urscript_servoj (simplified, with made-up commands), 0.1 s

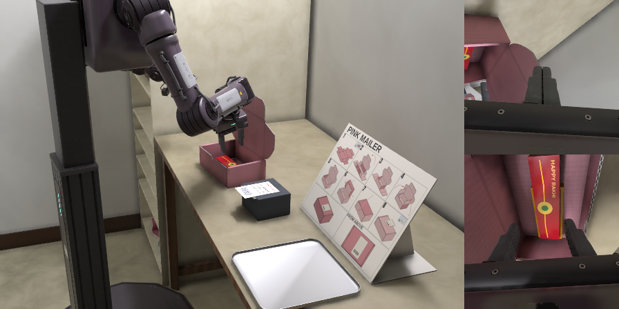R joints 15 22 -42 95 -60 -56 14, 418 -24 116, 19 25 -95, -98 2 -20, 59. L joints -34 35 5 117 -28 -14 -9, 436 228 202, 72 -42 -56, 69 51 50, 0. Torso joints 880. Base. Camera -399 -1618 827, 42 82 -38, 89 -46 0
right: servoj([0.2698, 0.3835, -0.7305, 1.6564, -1.0488, -0.9801, 0.2429])
right: rq_move(118)
left: servoj([-0.5854, 0.6149, 0.0888, 2.0468, -0.4905, -0.2385, -0.1568])
left: rq_move(255)
set_torso([0.880])
set_base([0.000, 0.000, 0.0000])

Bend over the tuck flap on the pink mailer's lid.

right: servoj([0.1074, 0.6894, -0.7666, 1.8709, -0.6396, -0.6919, -0.0505])
right: rq_move(210)
left: servoj([-0.6939, 0.5505, 0.0149, 2.2004, -0.2565, -0.2925, -0.4793])
left: rq_move(244)
set_base([0.000, 0.000, 0.0001])
